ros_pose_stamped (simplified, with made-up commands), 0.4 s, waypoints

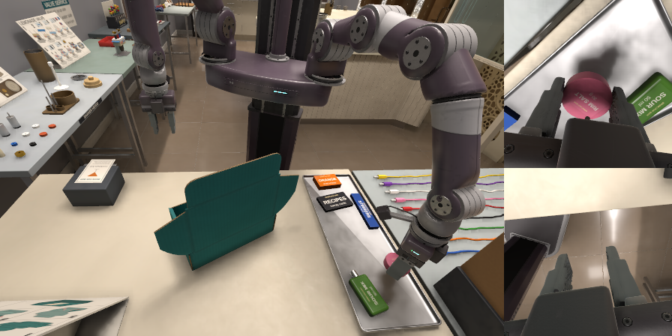R 316 -260 174, -1 0 -100, 50 -86 0, 42. L 458 483 59, 1 0 -100, 91 -42 1, 54. Base. Camera 857 212 581, -74 -22 -64, -33 94 6
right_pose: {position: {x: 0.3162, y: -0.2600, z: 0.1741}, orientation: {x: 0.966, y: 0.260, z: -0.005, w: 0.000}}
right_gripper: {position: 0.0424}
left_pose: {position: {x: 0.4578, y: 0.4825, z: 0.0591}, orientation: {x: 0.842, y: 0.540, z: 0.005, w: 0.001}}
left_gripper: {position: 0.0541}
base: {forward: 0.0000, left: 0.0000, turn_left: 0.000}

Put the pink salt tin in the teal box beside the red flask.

right_pose: {position: {x: 0.3155, y: -0.2612, z: 0.1740}, orientation: {x: 0.966, y: 0.259, z: -0.004, w: -0.001}}
left_pose: {position: {x: 0.3813, y: 0.4006, z: 0.0958}, orientation: {x: 0.841, y: 0.541, z: -0.003, w: 0.001}}
left_gripper: {position: 0.0442}
base: {forward: -0.0001, left: 0.0003, turn_left: -0.001}
